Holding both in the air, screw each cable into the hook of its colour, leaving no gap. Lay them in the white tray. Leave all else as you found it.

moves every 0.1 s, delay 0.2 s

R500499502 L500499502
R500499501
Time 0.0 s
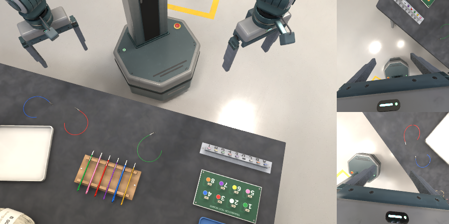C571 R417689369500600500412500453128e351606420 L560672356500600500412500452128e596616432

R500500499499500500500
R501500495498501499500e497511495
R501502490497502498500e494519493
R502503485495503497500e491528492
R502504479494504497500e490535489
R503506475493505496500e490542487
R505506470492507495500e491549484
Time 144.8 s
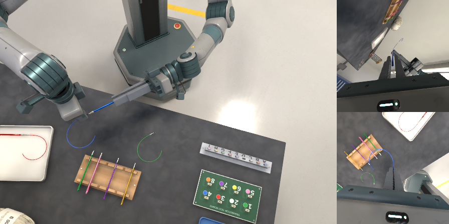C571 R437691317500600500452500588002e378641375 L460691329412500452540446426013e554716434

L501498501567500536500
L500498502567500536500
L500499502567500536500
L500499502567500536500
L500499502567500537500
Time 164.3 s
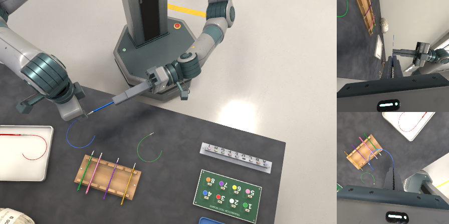C571 R437691317500600500452500588002e378641375 L460691329412500452507401487005e554715434

hold
L500498502488500494500
hold
hold
hold
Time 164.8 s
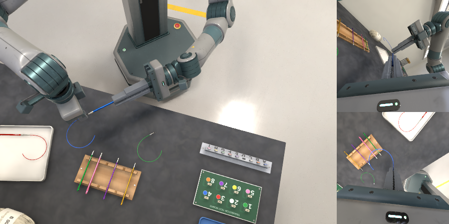C571 R437691317500600500452500588002e378641375 L460691329412500452480409536005e555715434

L500499501520500511510e494500500
L501499501541500523508
L501499501557500531500
L501499502564500535500
L501498502566500536500
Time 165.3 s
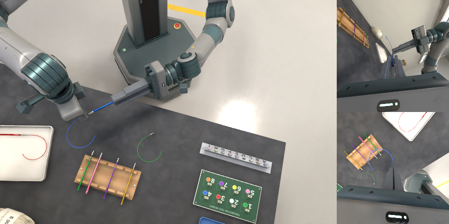C571 R437691317500600500452500588002e378641375 L460691329412500452492401514013e554715434

L500498502567500537500e496500500
L500498502567500537500
L500498502567500537500
L501499502567500536500
L501499502567500536500
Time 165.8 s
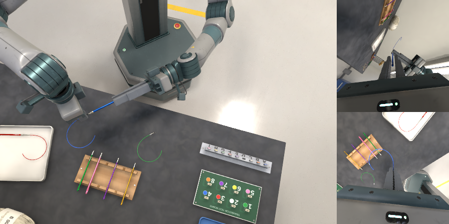C571 R437691317500600500452500588002e377641375 L460691329412500452536435433013e554715435

L501498501567500536500e496500499
L500498501567500537500
L500498502567500537500
L500499502567500537500
L500499502567500537500
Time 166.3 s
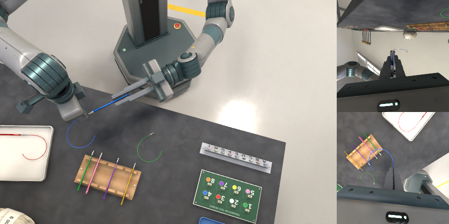C571 R437692317500600500452500588002e377641375 L460691329412500452545533417013e554716435

L501499502568500536500
L501499502568500536500
L501498502567500536500
L500498501567500537500
L500498501567500537500e495499499
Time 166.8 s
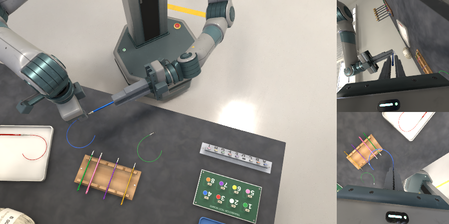C571 R437691317500600500452500588002e378641375 L460691329412500452509598484013e554716435

L500499501568500537500
L501499502568500536500
L501498502567500536500
L501498502567500536500
L500498502567500537500e496500499
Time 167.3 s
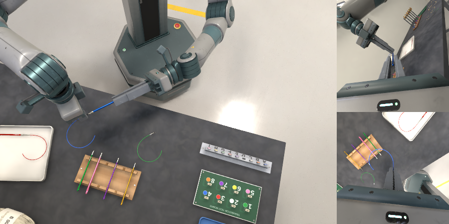C571 R437691317500600500452500588002e378641375 L460691329412500452464565567013e554715435

L500499502567500537500
L500499502567500537500
L501498502564501535500
L501498502547501526500
hold
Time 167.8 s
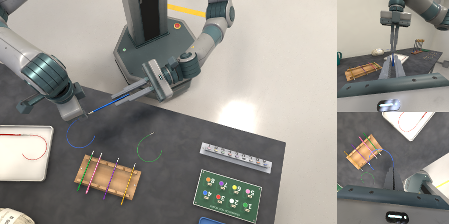C571 R437691317500600500452500588002e377641375 L460691329412500452455468583013e554716435

L500499501512500506500
L500499501504500502487
hold
hold
hold
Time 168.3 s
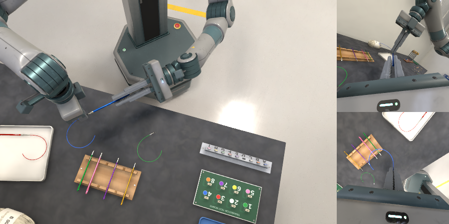C571 R437691317500600500452500588002e377641375 L460691329412500453464436567005e555715434

L501498502496500498500
L501498502479500489500
L500498502460500478500
L500498502445500470500e495500500
L500498502437500466500
L500499502434500465500
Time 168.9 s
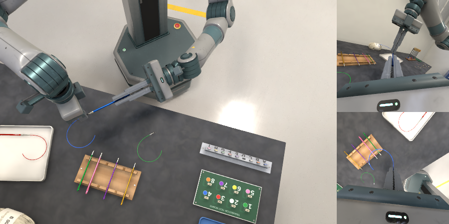C571 R437691317500600500452500588002e378641375 L460691329412500453458452577005e555715434

L500499502433500464500
L501499502432500464500
L501499502432499464500
L501498501432499464500
L501498501432499464500
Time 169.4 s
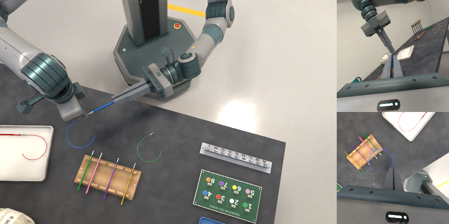C571 R437691317500600500452500588002e377641375 L460691329412500453458547578005e554715435

L501498501433500464500
L501498501433499464500
L501498501432499464500e496501500
L501498501432499464500
L501498501432499464500
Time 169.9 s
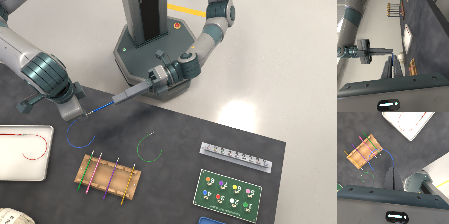C571 R437691317500600500453500588002e377641375 L460691329412500453498600503005e555715434

L500498501432499464500
L500498502432500464500
L500498502432500464500
L501498502432500464500
L501498502432500464500e495501500
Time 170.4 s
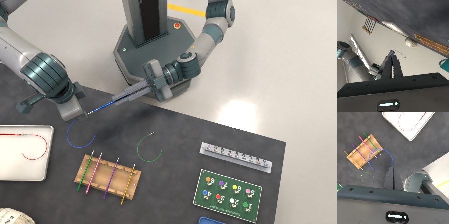C571 R437691317500600500453500588002e377641375 L460691329412500453540553425005e554715434

L501498501432500464500
L500498501432500464500
L500498502432500464500
L500498502432499464500
L501498502432500464500
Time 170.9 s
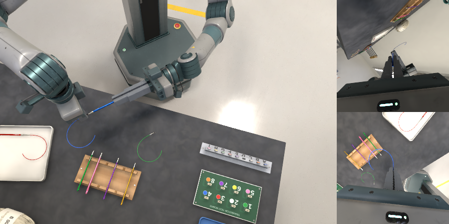C571 R437691317500600500452500588002e377641375 L460691329412500453542453422005e554715434

L501498502432500464500
L501498501432500464500
L500498502436500466500
L500498502453500475500
hold
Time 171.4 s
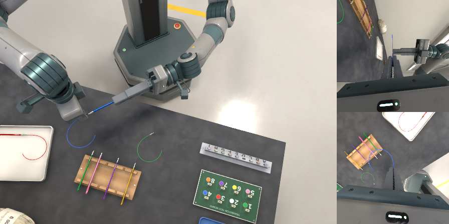C571 R437691317500600500452500588002e378641375 L460691329412500453502400497005e555715434

L501498502488500494500
hold
hold
hold
L500499502520500512510e493502501
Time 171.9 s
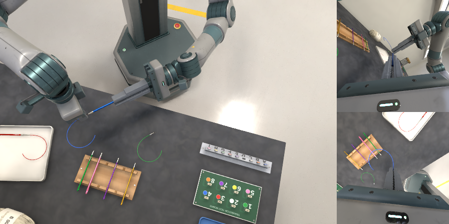C571 R437691317500600500452500588002e378641375 L460691329412501453480409536005e555715434

L500499502540500523508
L500499502557500531500
L501498501564500535500
L501498501566500536500e497500499
L501499501567500536500
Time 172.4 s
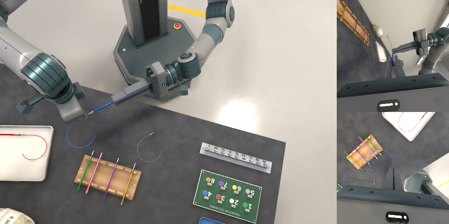C571 R437691317500600500452500588002e377641375 L460691329412500453497400505013e554715435

L500499502567500536500
L500498502567500536500
L500498502567500537500
L501498502567500537500e496500500
L501499502567500537500
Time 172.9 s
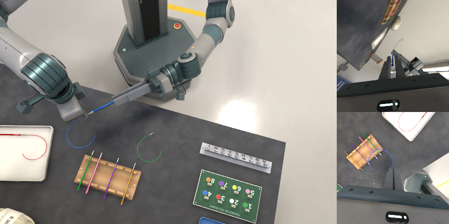C571 R437691317500600500452500588002e378641375 L460691329412500453539444427013e554715434

L501499502567500536500
L500499502567500536500
L500498502568500536500e497499499
L500498502568500537500
L500498501568500537500
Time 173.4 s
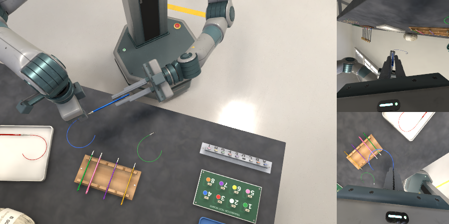C571 R437691317500600500452500588002e378641375 L460691329412500452543543420013e554715435

L500499501567500537500
L501499502567500536500
L501499502567500536500
L501498502567500536500
L501498502567500537500
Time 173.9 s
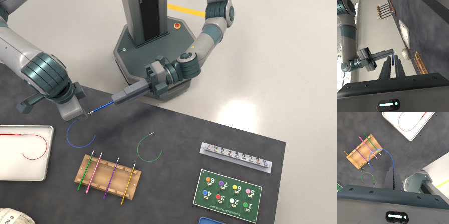C571 R437691317500600500452500588002e377641375 L460691329412500452504600493013e554716435

L500498502567500537500e496500499
L500499502568500537500
L500499501568501536500
L501499501567501536500
L501498501567500536500e497499499
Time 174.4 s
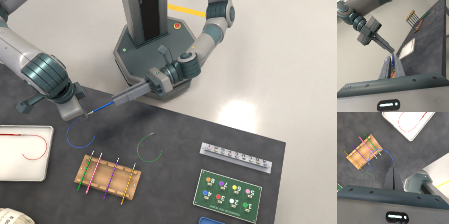C571 R437691317500600500452500588002e377641375 L460691329412500452461557572013e554716435

L501498502567500536500
L500498502564500535500
L500498502547500526500
hold
L500499502512500506500
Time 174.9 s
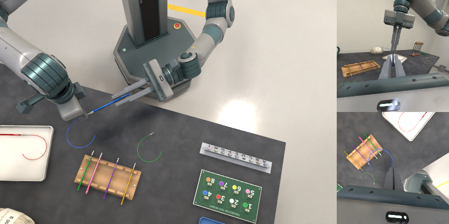C571 R437691317500600500452500588002e377641375 L460691329412500452457459580013e554716435

L501499502504500502487
hold
hold
hold
L501498501496500498500
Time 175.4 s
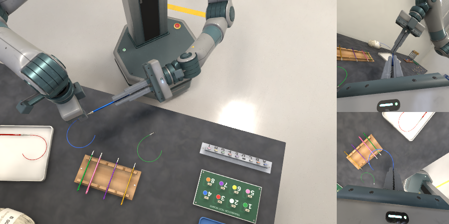C571 R437691317500600500452500588002e378641375 L460691329412500452464435567005e554716435

L501498501479500489500
L500498502460500478500
L500498502445500470500
L500499502437500466500
L501499502434500465500
L501499501433500464500
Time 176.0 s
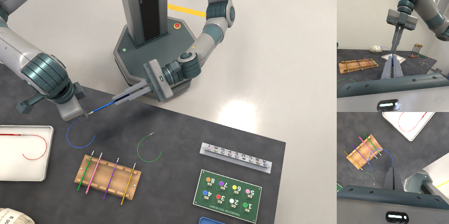C571 R437691317500600500452500588002e377641375 L460691329412500452455468583005e555715434

L501499501432500464500e495501500
L501498501432500464500
L500498502432499464500
L500498502432499464500
L501498502432499464500
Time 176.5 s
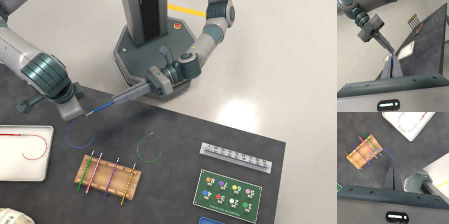C571 R437691317500600500453500588002e377641375 L460691329412500453464565567005e554715434

L501498501432500464500
L501498501432500464500
L501498501432499464500
L500498501432499464500e495501501
L501498502432499464500
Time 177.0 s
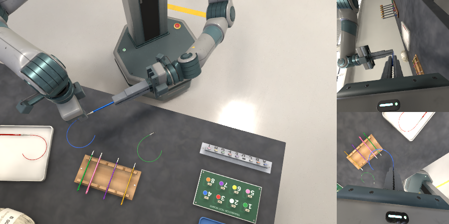C571 R437691317500600500453500588002e378641375 L460691329412500453509598484005e555715434

L500498502433500464500
L500498502432500464500
L501498501432500464500
L501499501432500464500
L501498501432500464500
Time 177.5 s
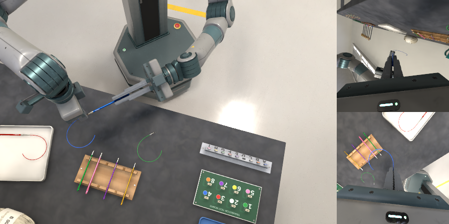C571 R437691317500600500452500588002e377641375 L460691329412501452545534417005e555715434

L501498502433500464500e495501500
L500498502433500464500
L500498502432500464500
L500498502432500464500
L500498502432500464500
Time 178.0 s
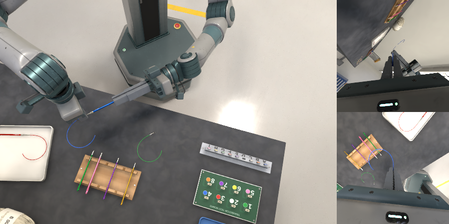C571 R437691317500600500452500588002e377641375 L460691329412500452536436432005e554715434

L501498502432500464500
L501498501436500466500
L501498501453500475500
L501499501472500486500
hold
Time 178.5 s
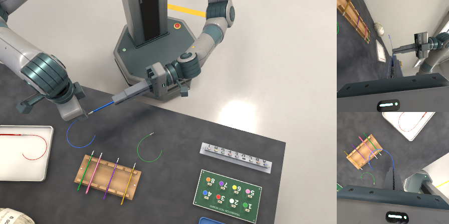C571 R437691317500600500452500588002e378641375 L460691329412500453492401514005e554715434

hold
L500498502
hold
L500498502503499502510
L501498502520500511508
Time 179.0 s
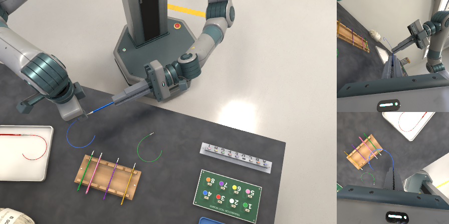C571 R437691317500600500452500588002e378641375 L460691329412500453480409537005e554715434

L501499502540500522500e496500500
L501499502556500530500
L500499502563500534500
L500498502566500536500e496500499
L500498502567500536500
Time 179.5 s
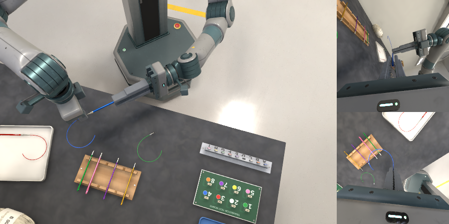C571 R437691317500600500452500588002e377641375 L460691329412500453497400505013e554715435

L500498502567500537500
L500498501567500536500
L501499501567500537500
L501499501567500537500e497500499
L501499502567500537500
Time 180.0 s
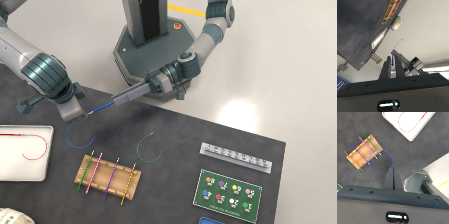C571 R437691317500600500452500588002e377641375 L459691329412500452539444427013e554715435

L500498502568500537500
L500498502568500536500e497499499
L501498502567500536500
L501498502567500536500
L501499502567500537500
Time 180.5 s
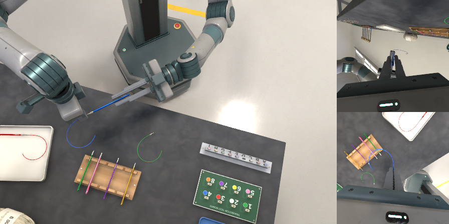C571 R437691317500600500452500588002e377641375 L460691329412500452543543421013e554715435

L500499502567500537500
L500499501567500537500
L500499501567500537500
L501498501568500536500
L501498502568501536500e498498499
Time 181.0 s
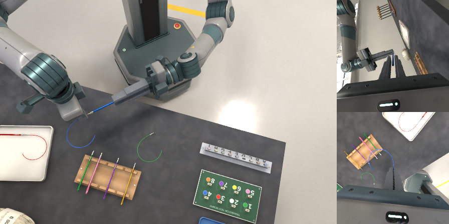C571 R437691317500600500452500588002e378641375 L460691329412500452504600493013e554716435

L501498502567501536500
L500499502567500537500
L500499502567500537500
L500498502568500536500
L501498502568500536500e498499499
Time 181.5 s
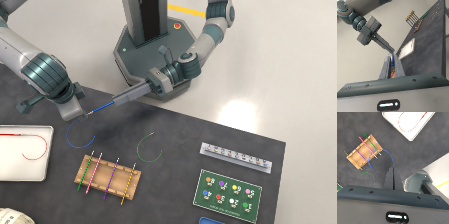C571 R437691317500600500452500588002e378641375 L460691329412500453461557572013e554715435

L501498502568500536500
L500499502564500535500
L500499501547500526500
hold
hold
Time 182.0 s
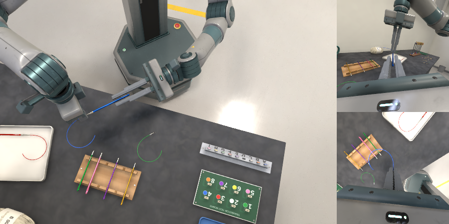C571 R437691317500600500452500588002e377641375 L460691329412500452457458580013e554716435

L501498502504500502487
hold
hold
hold
L500499502496500498500
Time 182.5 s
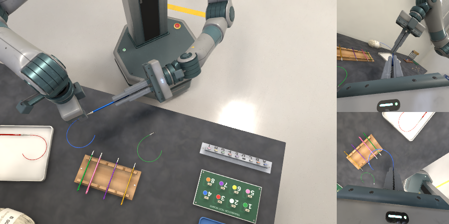C571 R437691317500600500452500588002e378641375 L460691329412500452464435567005e554716435

L500499502479500489500
L500499502460500479500
L500498502445500470500
L501498501437500466500
L501498501434500464500
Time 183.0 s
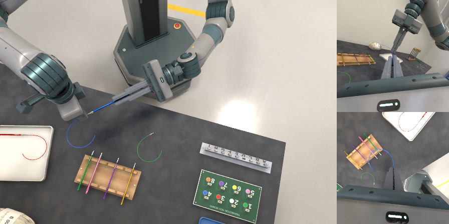C571 R437691317500600500452500588002e377641375 L460691329412500452458451577005e554716435

L501498501433500464500
L500499502433499464500
L500499502433499464500e495501500
L501499502433499464500
L501499501433500464500
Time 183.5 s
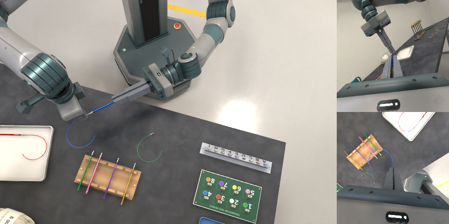C571 R437691317500600500453500588002e377641375 L460691329412500453458547578005e555715434

L501498501432500464500
L501498501432500464500
L501498501432499464500
L501498501432499464500
L501498501432499464500
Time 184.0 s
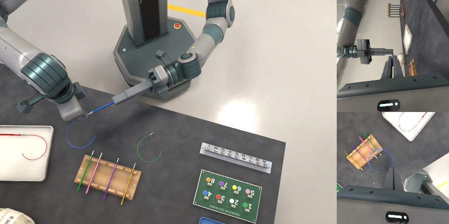C571 R437691317500600500453500588002e377641375 L460691329412500453498600504005e554715434

L501498501433499464500e495501500
L500498501433500465500
L500498502433500465500
L500498502432500464500
L500498502432500464500
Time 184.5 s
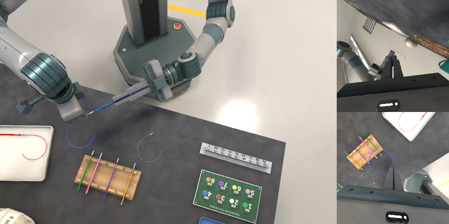C571 R437691317500600500452500588002e377641375 L460691329412500453540554426005e554715434

L501498502432500464500
L501498502433500464500
L500498502433500464500
L500498502433500464500
L500498502432500464500e495501500
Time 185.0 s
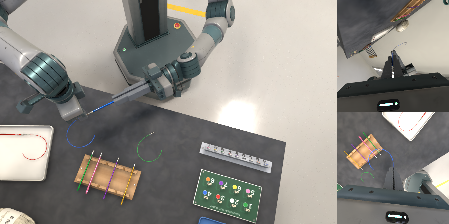C571 R437691317500600500452500588002e377641375 L460691329412500452542455421005e554715434

L500498501432500464500
L500498501432500464500
L501498501436500466500
L501498502453500475500
hold
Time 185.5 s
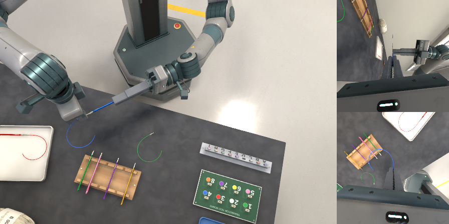C571 R437691317500600500452500588002e377641375 L460691329412500453503400494005e554715435

L501499502488500494500
hold
hold
hold
hold
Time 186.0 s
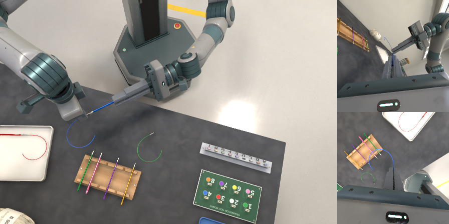C571 R437691317500600500452500588002e378641375 L460691329412500453481408534005e554715434

L500498502520500511510
L500498502541500522508e496500500
L500498502557500531500
L500498502564500534500
L500499502566500536500
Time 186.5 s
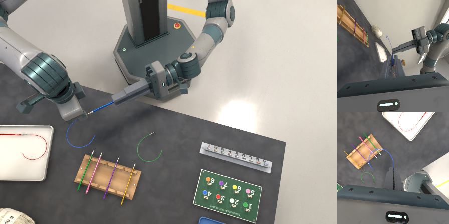C571 R437691317500600500452500588002e377641375 L460691329412500453494401511013e554715434

L501499502567500536500
L501499501567500536500e497500500
L501498501567500536500
L500498501567500537500
L500498502567500537500
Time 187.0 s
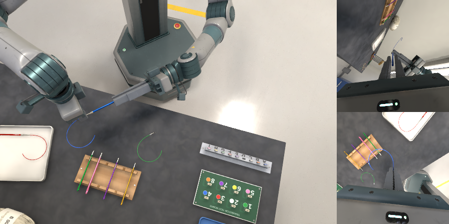C571 R437691317500600500452500588002e377641375 L460691329412500453537437431013e554715434

L500499502567500537500
L501499502567500536500e498499499
L501498502567500536500
L501498502567500536500
L500498502568500536500
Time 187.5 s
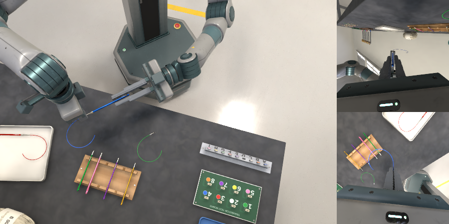C571 R437691317500600500452500588002e377641375 L460691329412500453544536418013e554715435

L500499501568500536500
L501498501567500537500e496500499
L501499501567500537500
L500499502567500537500
L500498502567500536500
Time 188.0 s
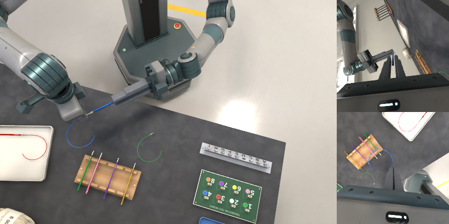C571 R437691317500600500452500588002e377641375 L460691329412500453508599486013e555715434

L500498502567500536500e498499499
L501498502567500536500
L501499502568500536500
L501499502568500536500
L501499502567500537500
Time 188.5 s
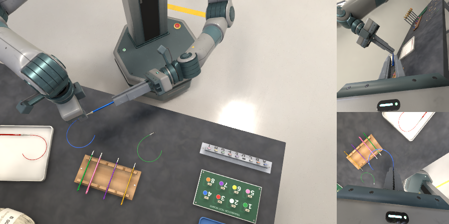C571 R437691317500600500452500588002e377641375 L460691329412500452463564567013e554716435

L500498502567500537500
L500499502567500537500e495500499
L500498502564501535500
L500499502547501525500
L501498501527500515500
